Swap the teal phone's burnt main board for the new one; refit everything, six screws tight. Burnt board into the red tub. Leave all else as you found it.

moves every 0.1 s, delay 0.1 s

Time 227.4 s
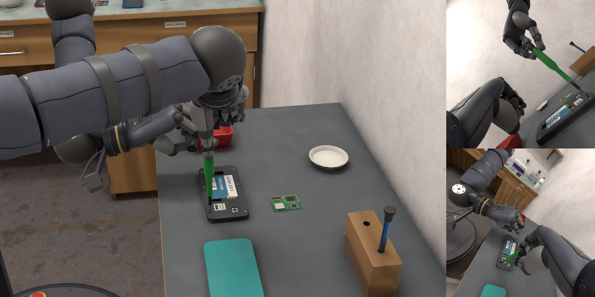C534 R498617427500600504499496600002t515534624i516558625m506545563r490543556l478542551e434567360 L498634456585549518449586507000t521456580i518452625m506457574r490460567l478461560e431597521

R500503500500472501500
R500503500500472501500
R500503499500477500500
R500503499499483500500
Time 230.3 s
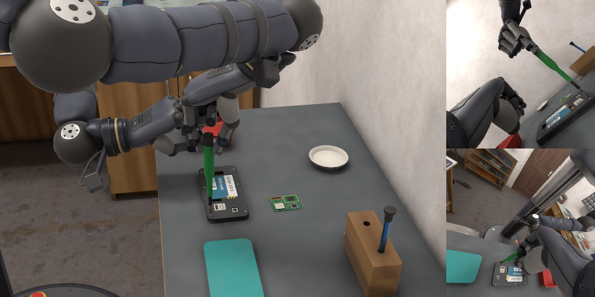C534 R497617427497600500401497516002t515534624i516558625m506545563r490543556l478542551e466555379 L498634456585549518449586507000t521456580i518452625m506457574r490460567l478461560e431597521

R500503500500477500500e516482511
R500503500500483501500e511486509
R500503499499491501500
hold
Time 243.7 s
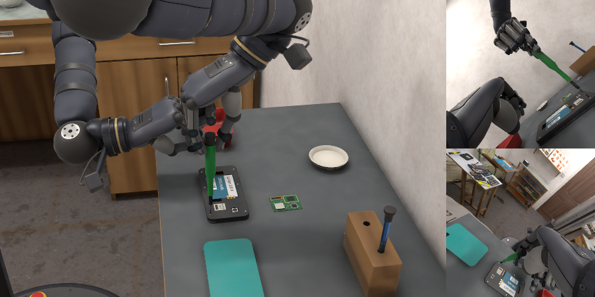C534 R498617428496600498404496473002t515534624i516557625m506545563r490543556l478542551e474545384 L498634456585549518449586507000t521456580i518452625m506457574r490460567l478461560e431597521

hold
R500502499
R500500500
R500499500
R500497500500502500500
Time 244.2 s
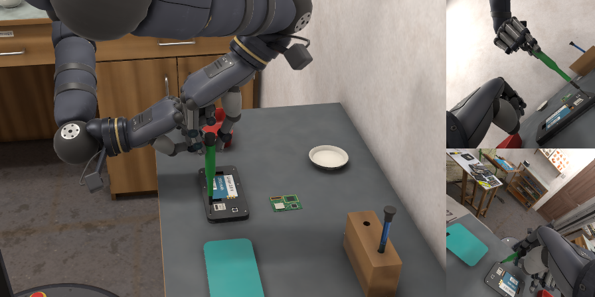C534 R498617427496600499404496473002t515534624i516557625m506545563r490543556l478542551e474545384 L498634456585549518449586507000t521456580i518452625m506457574r490460567l478461560e431597521

R499496500500511499500
R499497501500522498500
R499499501500535499500e489502482
R499500500500546500500
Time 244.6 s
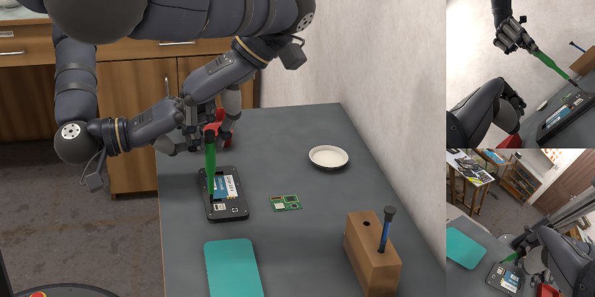C534 R498616428497600499401497489002t515534624i516557625m506545563r490543556l478542551e473545381 L498634456585549518449586507000t521456580i518452625m506457574r490460567l478461560e431597521

R500500500500551500500
R500500500500552500500e473503466
R500500500500552500500
R499500500501552500500
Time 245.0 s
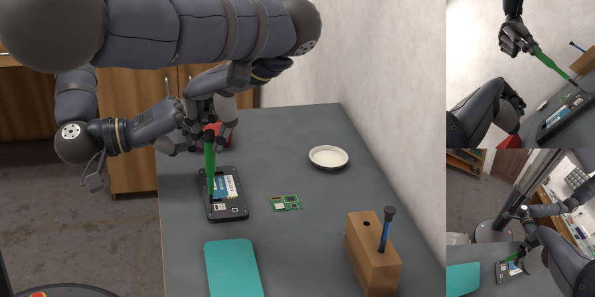C534 R498616428497600500418498557002t515534624i516557625m506545563r490543556l478542551e464547370 L498634456585549518449586507000t521456580i518452625m506457574r490460567l478461560e431597521

R499500500501552499500e464497465
R500499500500551499500
R500500500500548500500
R500500500501545500500
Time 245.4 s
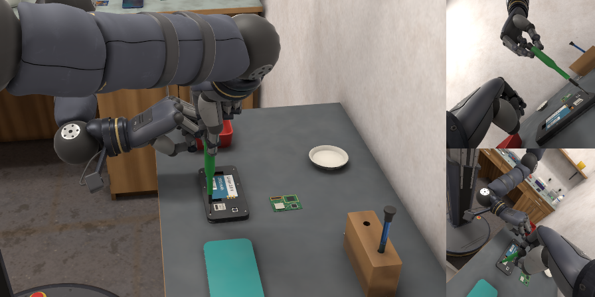C534 R498616428498600502489498599002t515534624i516557625m506545563r490543556l478542551e446545353 L498634456585549518449586507000t521456580i518452625m506457574r490460567l478461560e431597521

R500500500500542499500
R499500501500538499500
R498500502501536500500e478510493
R499500502501536500500e472528499
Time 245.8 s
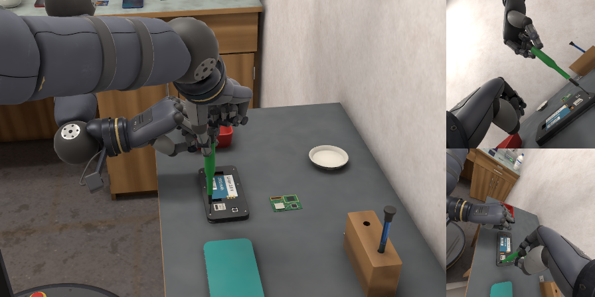C534 R498616428500600502547498588002t515534624i516557625m506545563r490543556l478542551e437545348 L498634456585549518449586507000t521456580i518452625m506457574r490460567l478461560e431597521

R500500500500538500500e471538506
R501500499499541500500
R501500499499547500500
R502499500499551499500
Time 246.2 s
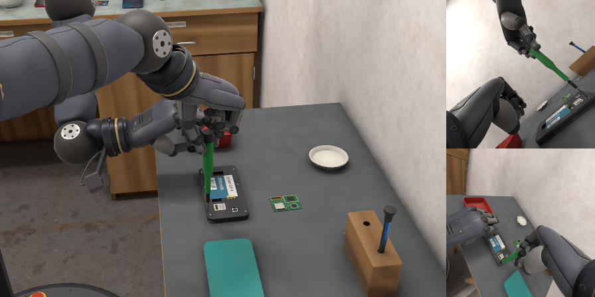C534 R498616428501600502588498548002t515534624i516557625m506545563r490543556l478542551e427560352 L498634456585549518449586507000t521456580i518452625m506457574r490460567l478461560e431597521

R501500500499552499500
R501500500499550500500
R500500500499541500500
R499500501499530500500
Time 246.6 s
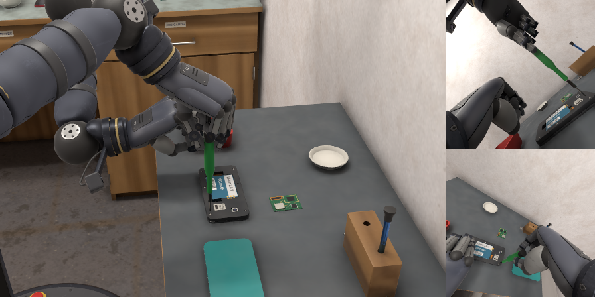C534 R498616427503600502599497485002t515534624i516557625m506545563r490543556l478542551e427573363 L498634456585549518449586507000t521456580i518452625m506457574r490460567l478461560e431597521

R499502500499516500500
R500503500
hold
hold
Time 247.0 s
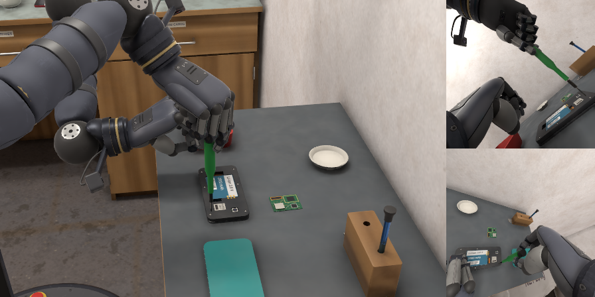C534 R498616427504600500591497458002t515534624i516557625m506545563r490543556l478542551e428580371 L498634456585549518449586507000t521456580i518452625m506457574r490460567l478461560e431597521

hold
hold
hold
R499501499
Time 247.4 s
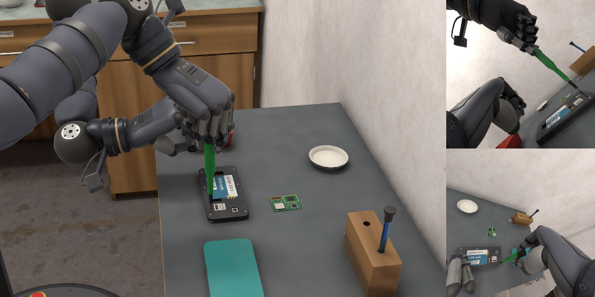C534 R498616428503600500591497459002t515534624i516557625m506545563r490543556l478542551e428580371 L498634456585549518449586507000t521456580i518452625m506457574r490460567l478461560e431597521

hold
R499501499
R500501499
R500501500t505528488
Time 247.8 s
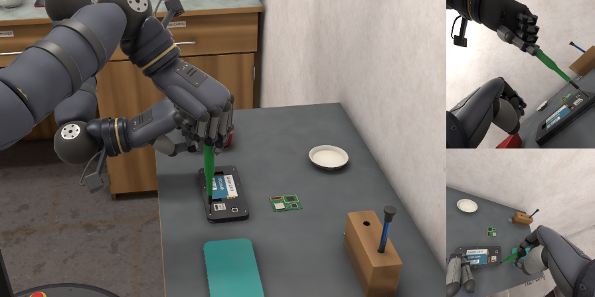C534 R498617427503600500591497459002t515534624i516557625m506545563r490543556l478542551e428580371 L498634456585549518449586507000t521456580i518452625m506457574r490460567l478461560e431597521

hold
hold
hold
R500501500
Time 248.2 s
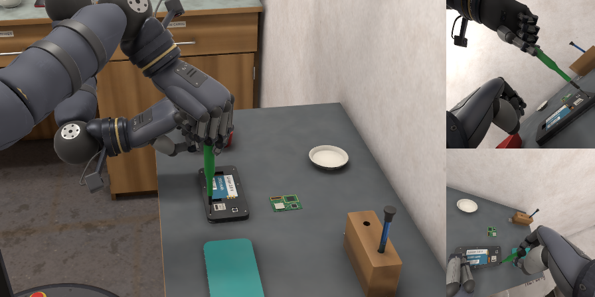C534 R498617427503600500591497459002t516534624i516557625m506545563r490543556l478542551e428580371 L498634456585549518449586507000t521456580i518452625m506457574r490460567l478461560e431597521

R499502500
R499503500
R499503500500499501500
R500503500500493501500
R500503499500485500500
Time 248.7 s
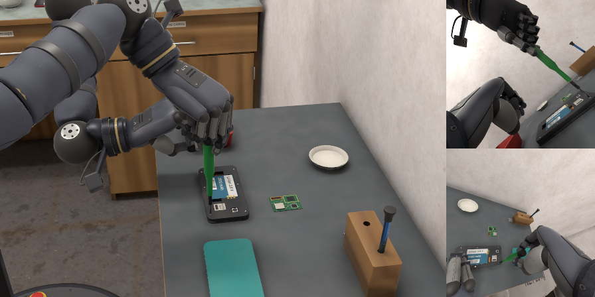C534 R498617427503600500593497462002t516534624i516557625m506545563r490543556l478542551e427579370 L498634456585549518449586507000t521456580i518452625m506457574r490460567l478461560e431597521

R500503499500476500500
R500503499500469500500e496474470
R500503499500466500500
R500503500500465501500
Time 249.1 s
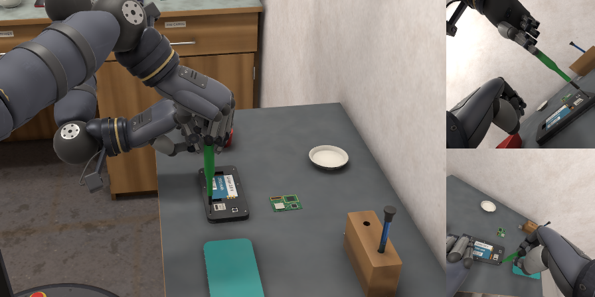C534 R498617427504600501600497497002t517534624i516557625m506545563r490543556l478542551e426573362 L498634456585549518449586507000t521456580i518452625m506457574r490460567l478461560e431597521

R500503500500465501500
R500503500500465501500
R500503499501465501500
R500503499501465500500
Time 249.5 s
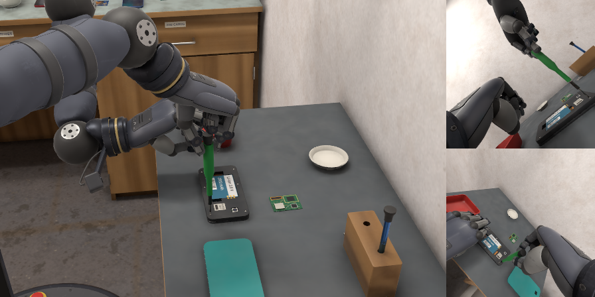C534 R498617428502600501589498546002t517534624i516557625m506545563r490543556l478542551e427561352 L498634456585549518449586507000t521456580i518452625m506457574r490460567l478461560e431597521

R500504499501465500500
R500504499500465500500
R501503498500466501500t502528488
R501503499500466501500
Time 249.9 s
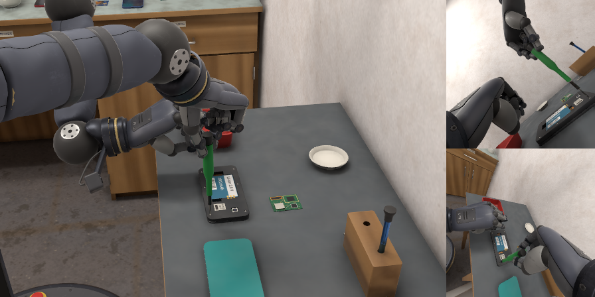C534 R498617428501600502555497584002t517534624i516557625m506545563r490543556l478542551e432551349 L498634456585549518449586507000t521456580i518452625m506457574r490460567l478461560e431597521

R500503500500465500500
R500503500501464500500
R500503500500465501500
R500503500500465501500
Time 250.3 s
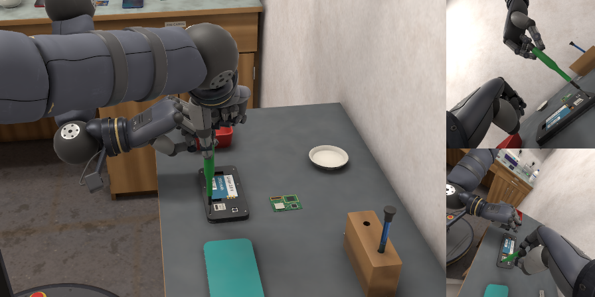C534 R498617428499600503501497600002t516534624i516557625m506545563r490543556l478542551e442551354 L498634456585549518449586507000t521456580i518452625m506457574r490460567l478461560e431597521

R500503500500465500500e525503519
R500503500500465500500
R500503500499465501500
R500503500499465501500
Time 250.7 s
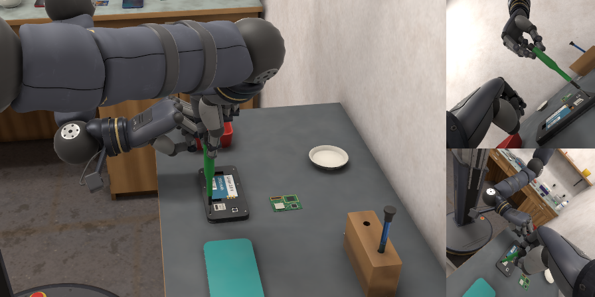C534 R498617428498600502458497591002t516534624i516557625m506545563r490543556l478542551e450552359 L498634456585549518449586507000t521456580i518452625m506457574r490460567l478461560e431597521

R500503500500465500500
R500503500500465500500
R499503500499464500500e523496524
R500503500499464500500
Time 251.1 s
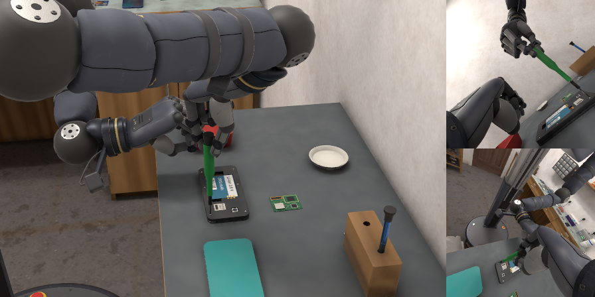C534 R497617428498600501419497558002t516534624i516557625m506545563r490543556l478542551e460552369 L498634456585549518449586507000t521456580i518452625m506457574r490460567l478461560e431597521

R500503499499465500500
R500503499499465501500
R500503500500465501500
R500503500500466500500e515490517
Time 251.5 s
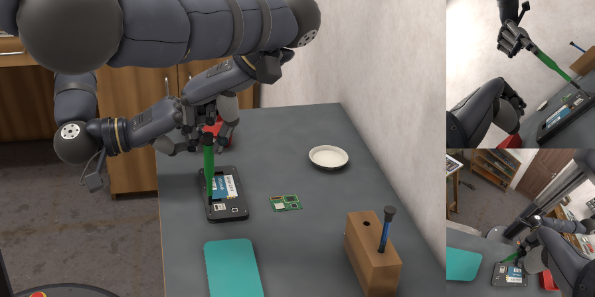C534 R497617428497600499400497504002t516534624i516557625m506545563r490543556l478542551e469550380 L498634456585549518449586507000t521456580i518452625m506457574r490460567l478461560e431597521

R500503500499472500500e513486512
R500503499499480500500
R500503499500489500500
hold
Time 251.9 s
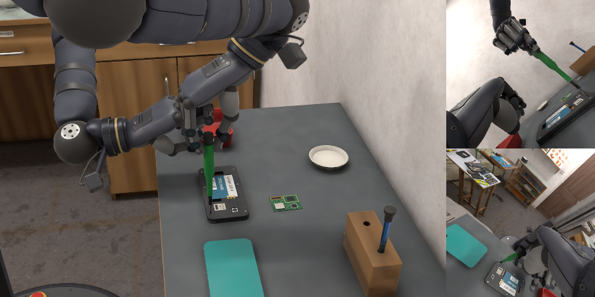C534 R497617428498600498404497474002t516534624i516557625m506545563r490543556l478542551e473546383 L498634456585549518449586507000t521456580i518452625m506457574r490460567l478461560e431597521

hold
hold
R501502500e503496502
R501500500e504493501
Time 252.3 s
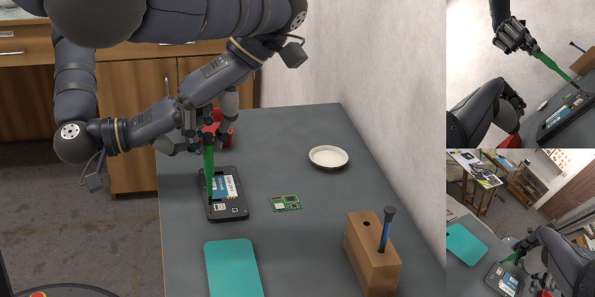C534 R497617427498600498404497473002t516534624i516558625m506545563r490543556l478542551e473546383 L498634456585549518449586507000t521456580i518452625m506457574r490460567l478461560e431597521

R501499500e503492500
R500497500500502500500e502493499
R500496500500511501500e499496496
R501497500501522501500e495501491
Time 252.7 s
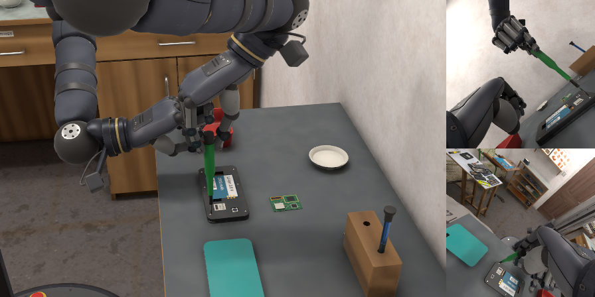C534 R497616428498600498403497476002t516534624i516558625m506545563r490543556l478542551e474543383 L498634456585549518449586507000t521456580i518452625m506457574r490460567l478461560e431597521

R501499500501535500500
R500500500500546500500
R500500500500551500500
R500500499501551500500
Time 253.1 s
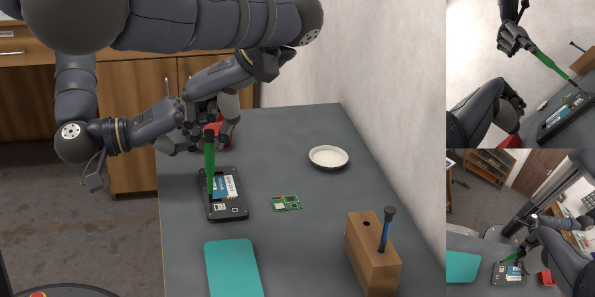C534 R498616428497600500409497540002t516534624i516558625m506545563r490543556l478542551e467546373 L498634456585549518449586507000t521456580i518452625m506457574r490460567l478461560e431597521

R499500500501552500500
R499500500500552500500
R500499500500552499500e464496465
R500499500500551499500
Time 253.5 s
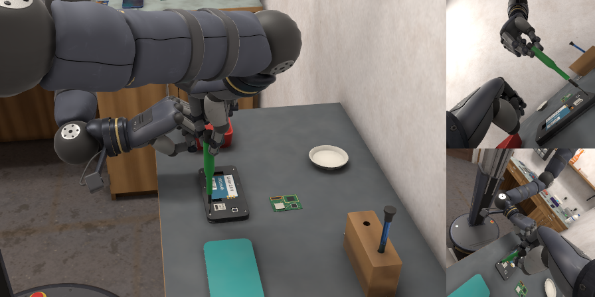C534 R498616428498600502454497589002t516534624i516558625m506545563r490543556l478542551e456547362 L498634456585549518449586507000t521456580i518452625m506457574r490460567l478461560e431597521

R499500500501548499500
R499500501500545499500
R500500501500541499500
R499500501501538500500
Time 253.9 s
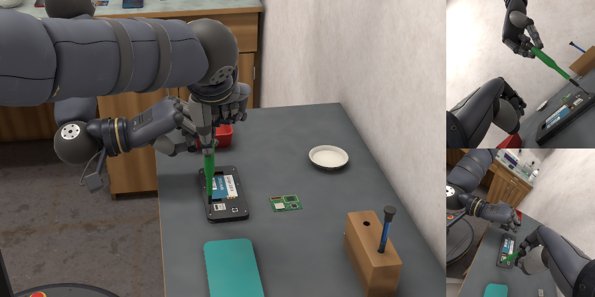C534 R498616428500600502521498598002t516534624i516558625m506545563r490543556l478542551e443544351 L498634456585549518449586507000t521456580i518452625m506457574r490460567l478461560e431597521

R499500502501536500500e478510493
R499499502500537500500e474527500
R500500501500539500500e470539506
R501500500500541499500e473542513
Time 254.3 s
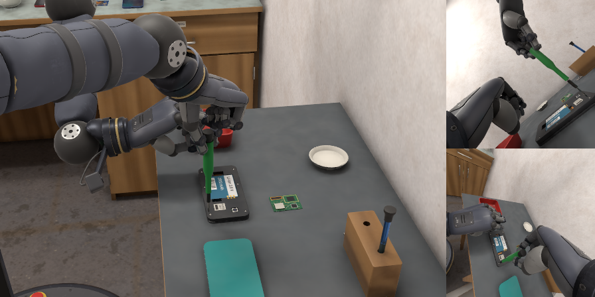C534 R498616428501600502569497572002t516534624i516557625m506545563r490543556l478542551e433549348 L498634456585549518449586507000t521456580i518452625m506457574r490460567l478461560e431597521

R501500499499546500500
R501500499499550500500
R501500500499553499500
R501500500499551499500
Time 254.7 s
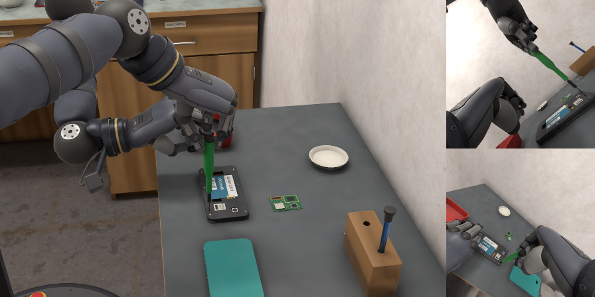C534 R498616428503600501599497513002t516534624i516557625m506545563r490543556l478542551e425566356 L498634456585549518449586507000t521456580i518452625m506457574r490460567l478461560e431597521

R500500500499541500500
R499500500499529501500
R499501500499515501500
R500502500
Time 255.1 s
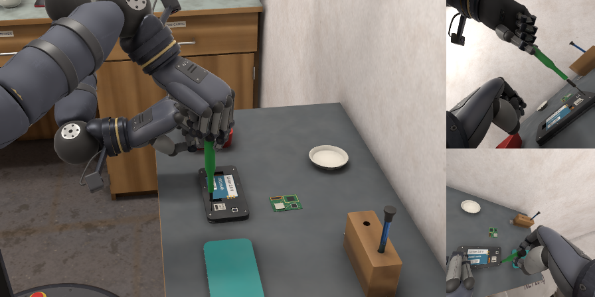C534 R498616428504600500592497460002t516534624i516557625m506545563r490543556l478542551e426581372 L498634456585549518449586507000t521456580i518452625m506457574r490460567l478461560e431597521

hold
R500501500
hold
hold
hold
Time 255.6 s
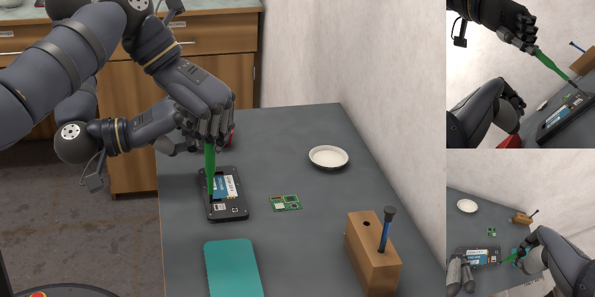C534 R498616427503600499591497459002t516534624i516557625m506545563r490543556l478542551e426582373 L498634456585549518449586507000t521456580i518452625m506457574r490460567l478461560e431597521

R499501500
R499501500500501500500
R499502500
R499501500500500500500
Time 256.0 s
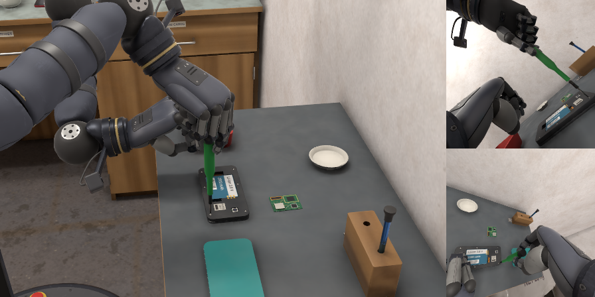C534 R498617427503600499591497459002t516534624i516557625m506545563r490543556l478542551e426582373 L498634456585549518449586507000t521456580i518452625m506457574r490460567l478461560e431597521

Re502498497
hold
hold
R500500500
